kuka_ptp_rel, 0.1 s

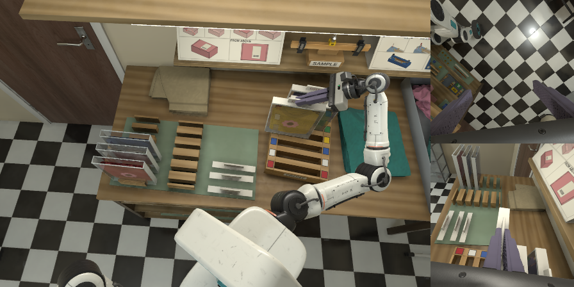R joints 106 123 -70 87 -56 99 -53, 248 -596 350, 65 38 -66, 50 -87 0, 5. L joints 128 -2 84 105 55 91 81, 259 529 332, 8 -6 -100, -7 100 -6, 128. Torso joints 392. Base. Camera 109 22 1253, 26 -29 -92, -74 -67 -1

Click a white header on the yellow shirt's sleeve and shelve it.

R: PTP_REL {A1 -4.07, A2 1.34, A3 1.37, A4 -2.57, A5 1.54, A6 0.50, A7 -3.54}
R: GRIP(0.0)
L: PTP_REL {A1 -0.04, A2 0.06, A3 0.06, A4 0.06, A5 0.06, A6 -0.09, A7 -0.06}
